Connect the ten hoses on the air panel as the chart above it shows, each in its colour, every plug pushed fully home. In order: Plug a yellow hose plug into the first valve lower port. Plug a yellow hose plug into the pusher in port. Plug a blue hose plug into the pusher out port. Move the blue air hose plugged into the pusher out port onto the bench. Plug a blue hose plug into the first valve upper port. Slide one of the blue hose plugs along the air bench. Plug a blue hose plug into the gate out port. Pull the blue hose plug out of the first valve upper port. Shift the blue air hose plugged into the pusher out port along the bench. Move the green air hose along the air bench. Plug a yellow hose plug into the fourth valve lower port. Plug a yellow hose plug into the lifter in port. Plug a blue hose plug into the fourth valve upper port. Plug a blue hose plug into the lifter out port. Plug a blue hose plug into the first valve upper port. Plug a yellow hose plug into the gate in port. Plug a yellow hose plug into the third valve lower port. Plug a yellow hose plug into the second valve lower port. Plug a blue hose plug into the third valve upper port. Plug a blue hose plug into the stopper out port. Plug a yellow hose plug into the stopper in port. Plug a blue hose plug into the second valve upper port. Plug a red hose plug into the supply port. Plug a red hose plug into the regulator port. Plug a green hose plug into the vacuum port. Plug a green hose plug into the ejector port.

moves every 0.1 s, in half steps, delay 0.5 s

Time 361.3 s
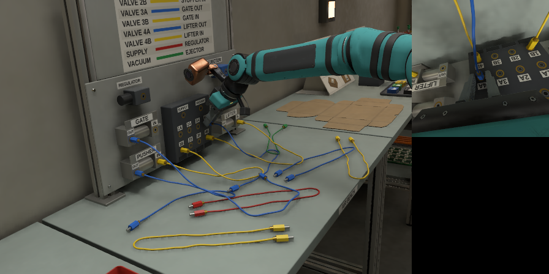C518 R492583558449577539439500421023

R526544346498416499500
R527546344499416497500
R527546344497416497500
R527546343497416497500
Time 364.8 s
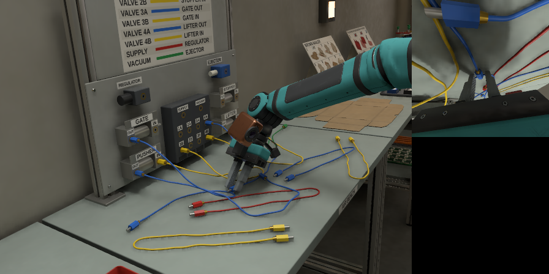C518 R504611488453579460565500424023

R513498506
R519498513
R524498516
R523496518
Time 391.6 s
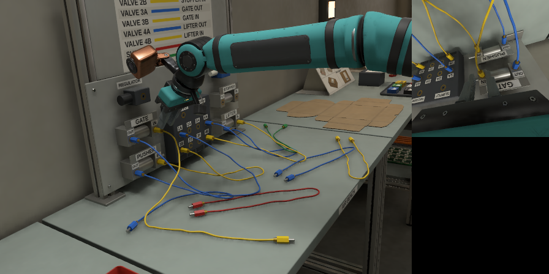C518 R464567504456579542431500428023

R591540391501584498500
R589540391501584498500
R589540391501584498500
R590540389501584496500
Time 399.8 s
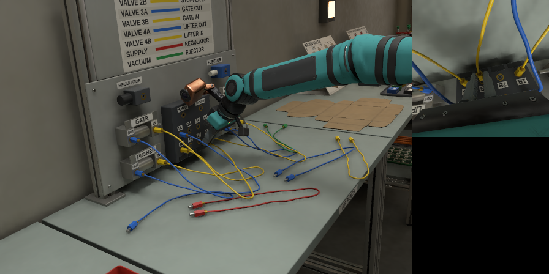C518 R488597547450578537441500420014

hold
R496498505
R499498502
hold
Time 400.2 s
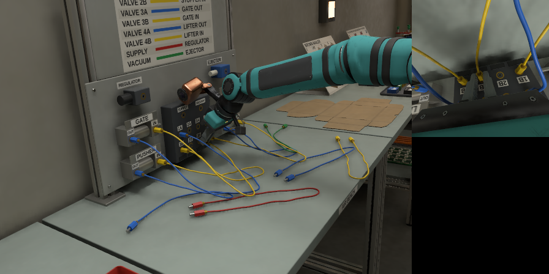C518 R486596549450578537441500419014

hold
hold
R499498502501500503515
R499498502501500503509
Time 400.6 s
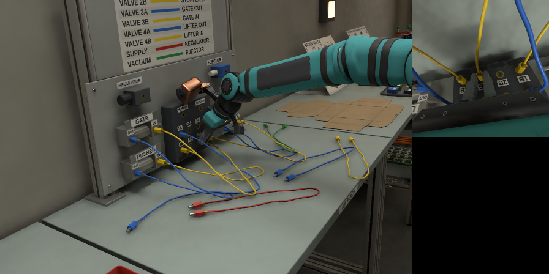C518 R486596549450579536441500419014

hold
hold
R508488496
R511478493
R522454486
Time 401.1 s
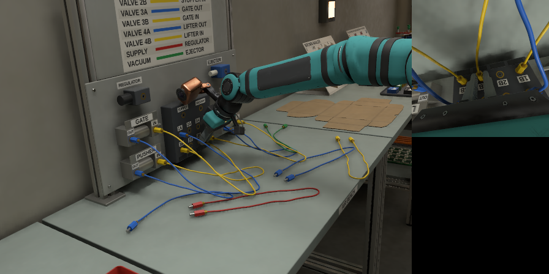C518 R486596549450578537441500419022

R534424475
R559406475500504500500
R590408482500514500500
R620434500500526500500
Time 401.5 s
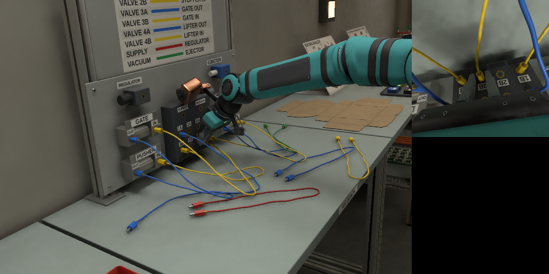C518 R485596549449578537441500419023

R642470518500536500500
R652498532500542500500
R656520539501544498500
R657526542501546498500
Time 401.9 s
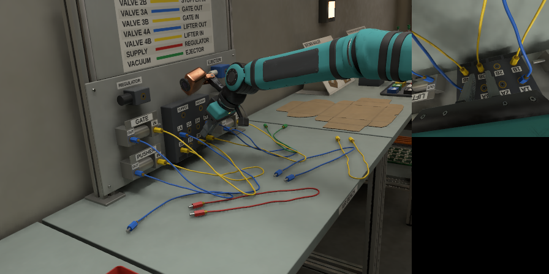C518 R490587546449577538441500420023

R656528544501546498500
R656526544500548500500
R656528544503548499500
R657528542503548499500
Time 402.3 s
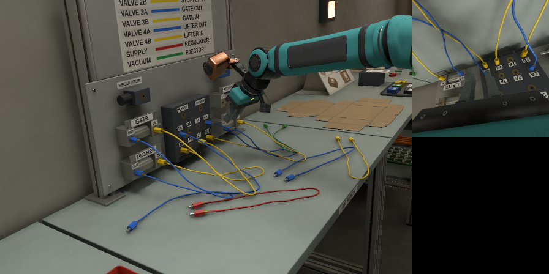C518 R511579548456577546428499431023

R657528542501546498500
R657528542501546498500
R657528542501546498500
R657528542501548498500
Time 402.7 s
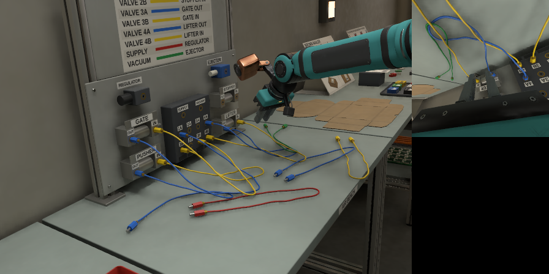C518 R537584556469578555412499452023

R657528542501548498500
R649530539501546498500
R640532536501542498500
R609536528501532498500
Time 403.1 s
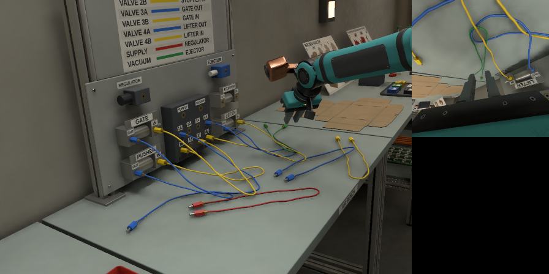C518 R562589563484577561403499476023

R570538517501522498500
R531532508
R510520501
hold
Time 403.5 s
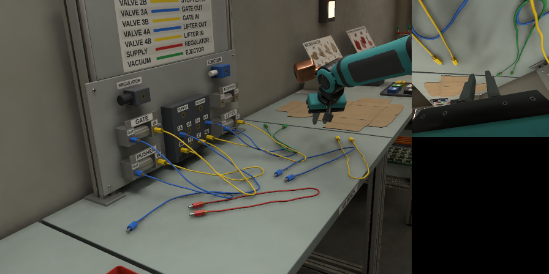C518 R588593570501577563400499503023

R501500498
hold
hold
hold
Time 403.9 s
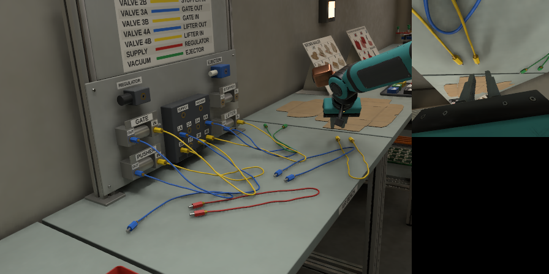C518 R602600574511577562402499518023

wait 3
R499498497
hold
hold
R499508496
R499522496
R500536494
R499544496
R499542496
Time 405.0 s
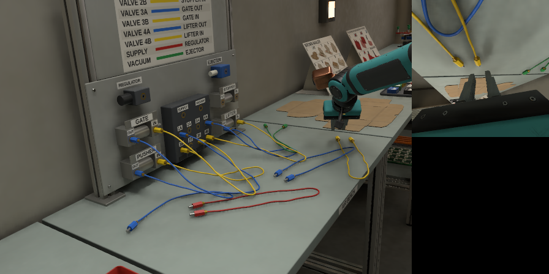C518 R602601574512577563402500518023

R499532496
R501520496
R501508498498500499477
R501500498
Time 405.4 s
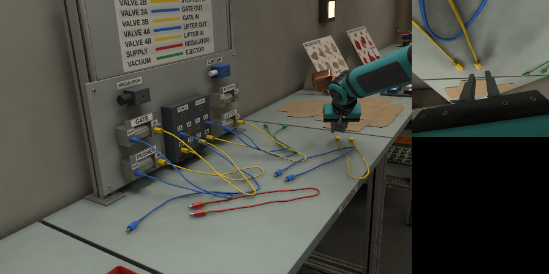C518 R602604574512577563402500518023

hold
hold
R501494498
R501482498
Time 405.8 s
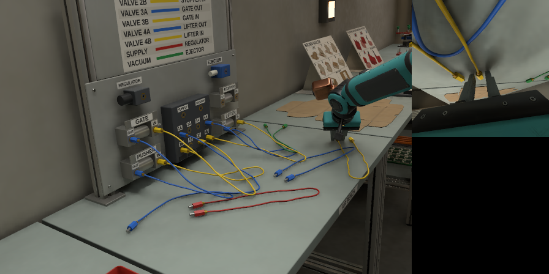C518 R602610573512577563402500518023

R501464498
R499428497497494501500
R492398497493488502500
R466380489489478503500
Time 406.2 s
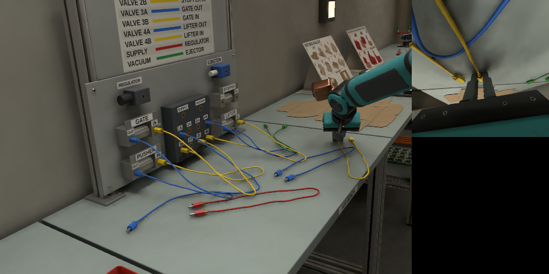C518 R602611573512578562402501518012

R432378475484472503500
R398392464482468503500
R378404455480466502500
R364418452479466499500
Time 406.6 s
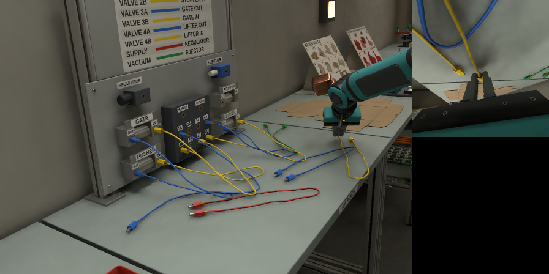C518 R602604573511578561401501517012

R361424449479466499500
R357430448482468498500
R355434447484468499500
R351444446487466500500
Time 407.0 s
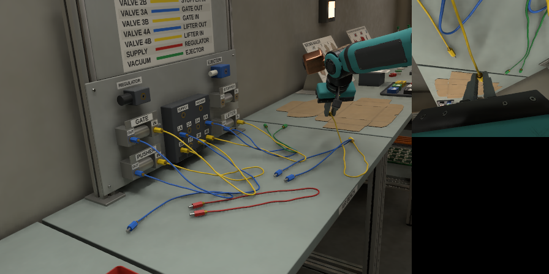C518 R591585569501583555400500502012

R350456445492466499500
R348472443497466501500
R347484440503466503500
R345498440509466505500
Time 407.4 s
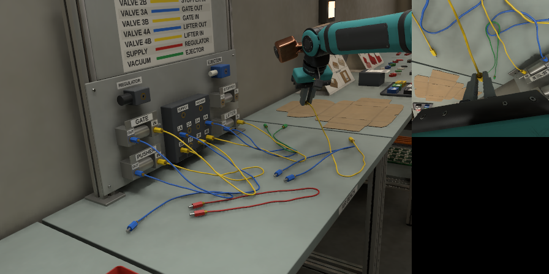C518 R565571560492589544402501480012

R344506442512466508500
R344512442514466509500
R346516442513466511500
R348524443513466513500
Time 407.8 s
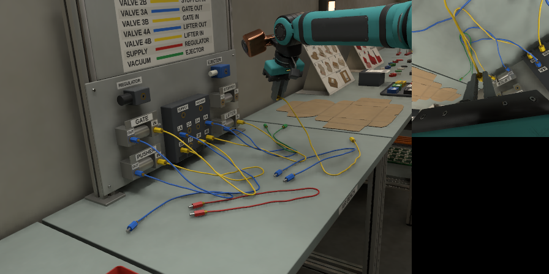C518 R543566552486591539407501464012

R352538444513464513500
R368566454512464515500
R391596466512464515500
R428618482512468515500
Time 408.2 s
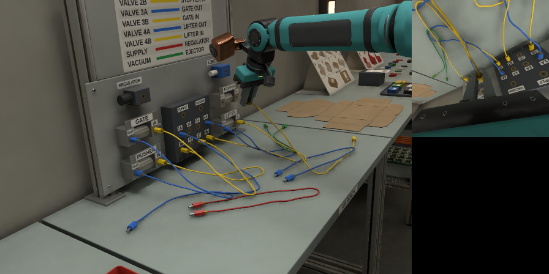C518 R518567543475588541416501446012

R460622493509472511500
R483602501508480509500
R495574503504488506500
R499540502
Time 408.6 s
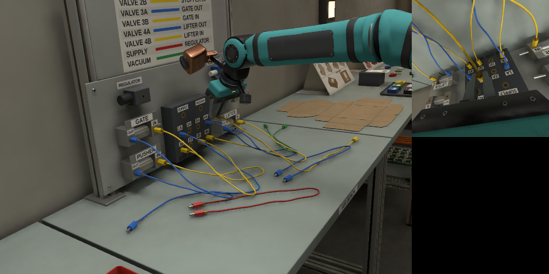C518 R494574534461582541428500431012

hold
R503502499500498500500
hold
hold
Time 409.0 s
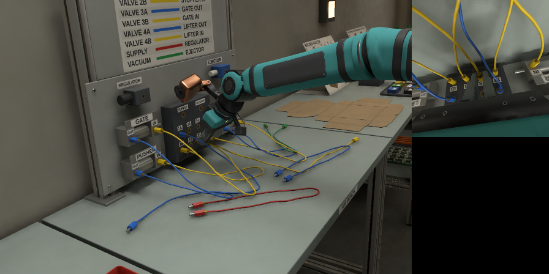C518 R486594533449577538440500420012

hold
hold
hold
hold
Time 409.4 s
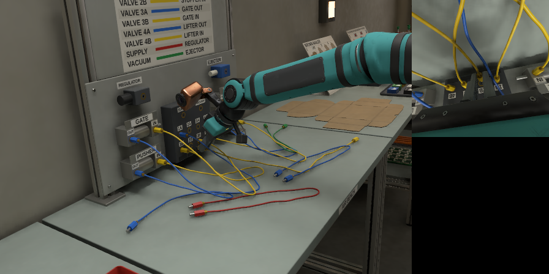C518 R486597533449577538441500419012

R504496499
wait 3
R494498511
R486498523500502500500
R480498529
R478498527
R478496520
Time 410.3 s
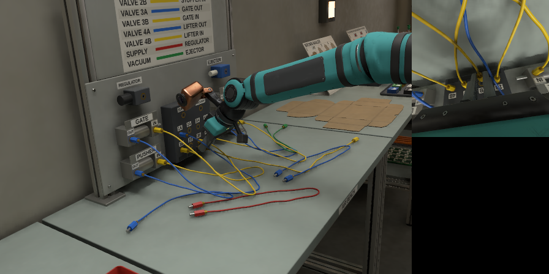C518 R486597533449577538441500419012

R482496515
R483496513
R485496512
R485496512
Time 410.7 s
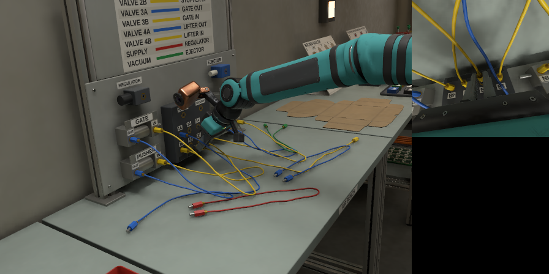C518 R484597537449577538441500420012

R487498513501500503500
hold
hold
R496496505
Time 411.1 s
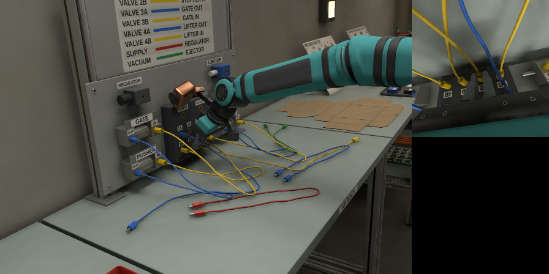C518 R480597539449578538441500419012

R499496502
hold
R501496503
hold
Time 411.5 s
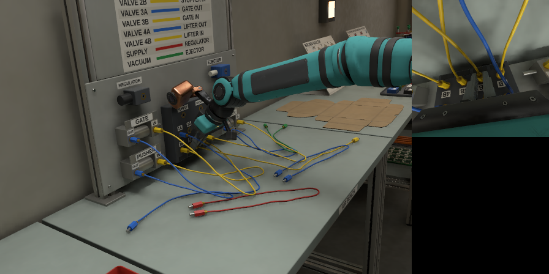C518 R479597540449578537441500419012

hold
R499496502501500503514
R499496502501502503511
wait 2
R508490496500500500500
R513478492501498498500
R523452482497492495500
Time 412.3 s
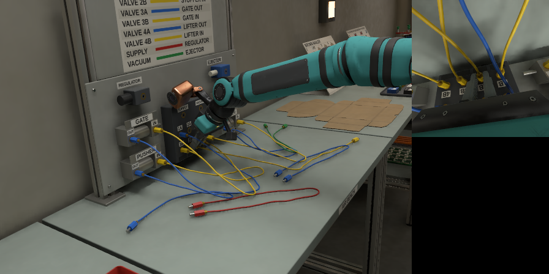C518 R479597540449577537441500419024

R534420473493482489500
R541394459489468482500
R547382442484454472500
R537394415483442463500
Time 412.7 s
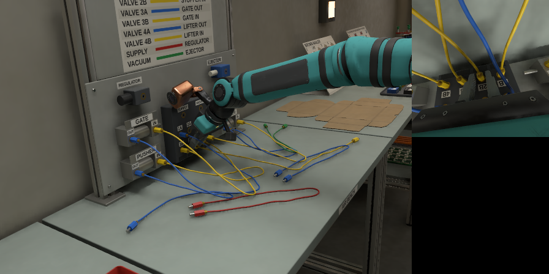C518 R479597540449577538440500420023

R522422385483436456500
R503462360486434453500
R489494343491434453500
R479512337494434456500
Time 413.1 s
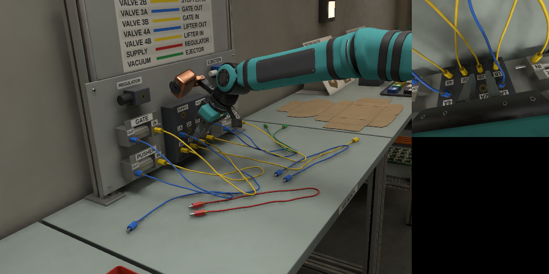C518 R483586537450581532447500415023

R470520338499436458500
R457524344502436463500
R442526352504436470500
R422526360503434478500
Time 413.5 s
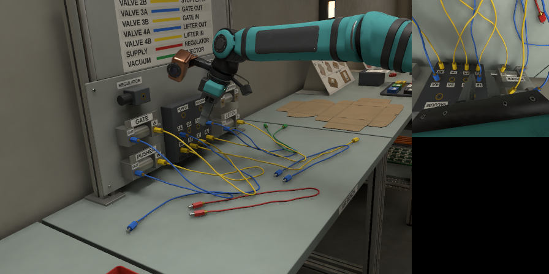C518 R488573520463592509479501402023

R407526370503436486500
R393526378500436494500
R384526385499436497500
R381532390498434499500
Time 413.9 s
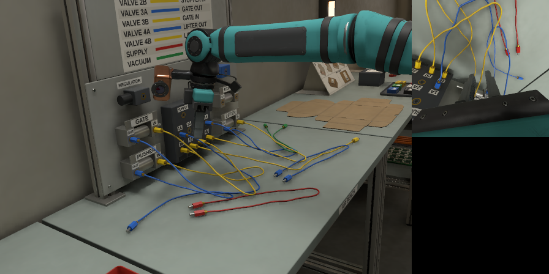C518 R483575494485599499516502401023

R384542394500432500500
R402566408500434500500
R430590432499438502500
R461596459497450501500
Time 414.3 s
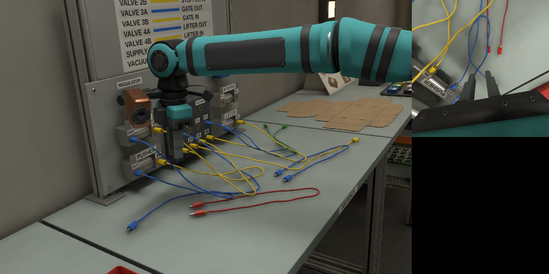C518 R466580470496600498555501416023

R485582482497466501500
R496550492498480499500
R503524497
hold
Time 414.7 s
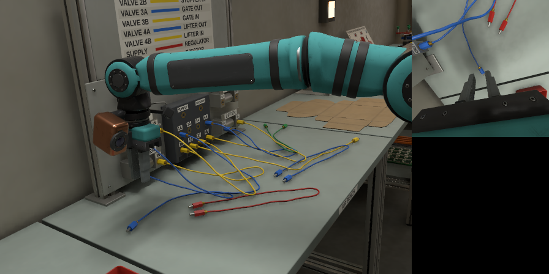C518 R449587455498600497580500439023

hold
hold
hold
hold
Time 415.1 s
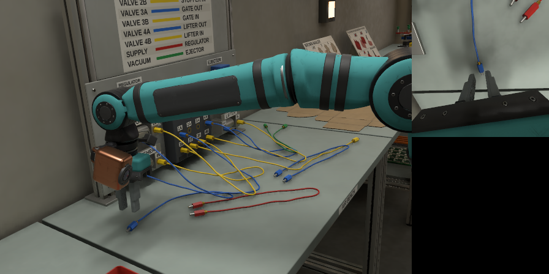C518 R444602450498600496592500461023

hold
R502508501501500503500
R502522501
R503536499502500501500
R503542499
R501540498
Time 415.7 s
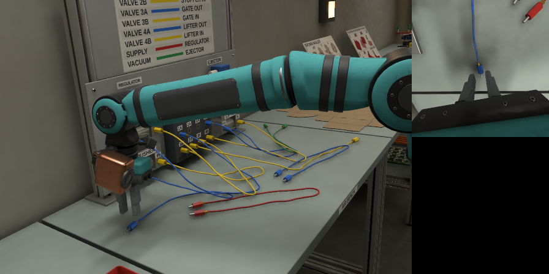C518 R444602450499600496592499461023

R503532499502500501500
R503518499
R503506499502500501477
hold
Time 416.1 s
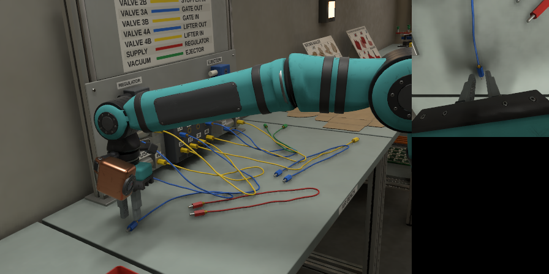C518 R444607450498600496592500461023

hold
hold
R503494499
R500482500499502502500
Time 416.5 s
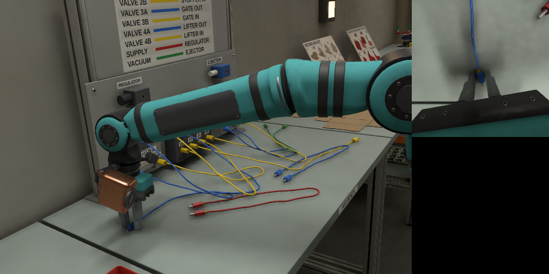C518 R444612450498600497592501461015

R497468501499508502500
R487464506500528500500
R473470512500550500500
R461482516500570500500
R455490521500580500500
R454494523500584500500
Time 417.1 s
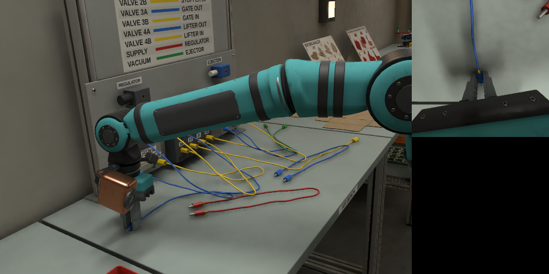C518 R444611450498600497592501461014

R454498523501582503500
R462506519501572503500
R470514515501558503500
R482522509500536500500
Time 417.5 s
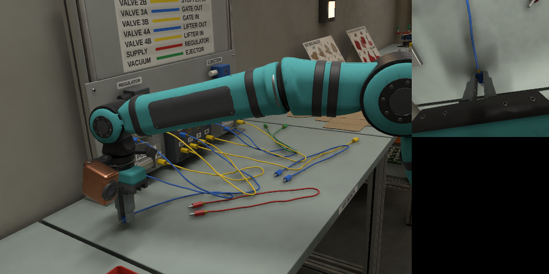C518 R440607451498600498581500441014

R492526506500518500500
R499520502
R503510499502502501515
R503500499502500501507
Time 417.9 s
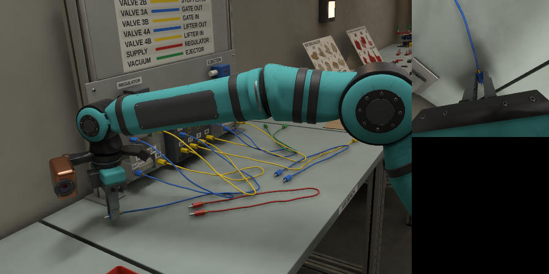C518 R432607455497600499545500411014

hold
hold
R503496499499500502500
R503496499498500506500
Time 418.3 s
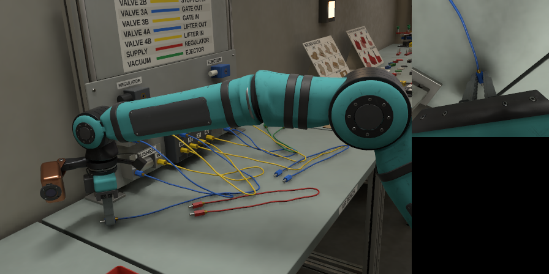C518 R430612457497600499530500404014

R503496499496500513500
R503494499491500527500
R503492499489500540500
R503490499484500554500
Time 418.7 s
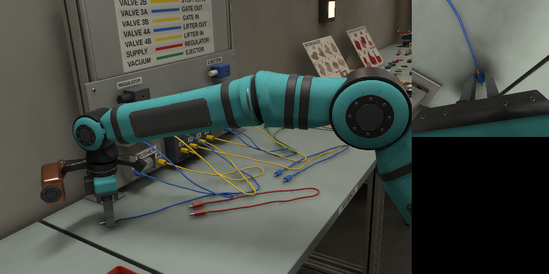C518 R430612457497600500530501404021

R503490499481500563500
R503492499481500563500
R504492499483500558500
R504492501487502544500
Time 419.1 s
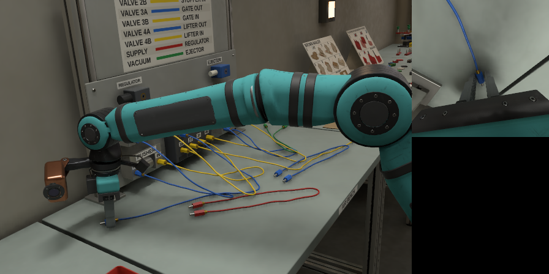C518 R430612457491600498529501404021

R504492501492502531500
R502496501496502518500
hold
hold
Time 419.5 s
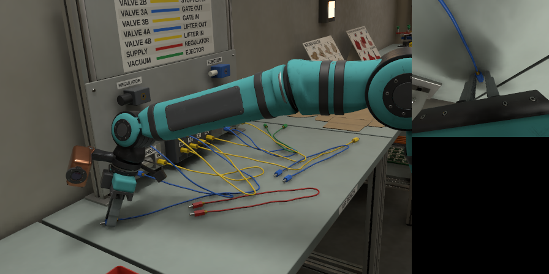C518 R430611456460591488530500404021

hold
hold
hold
hold
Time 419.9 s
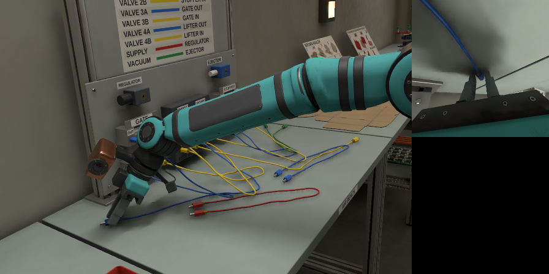C518 R430611457442580483529501404021

R503496499500500500479
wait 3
R503488499
R505474497498500499500
R515448492499502496500
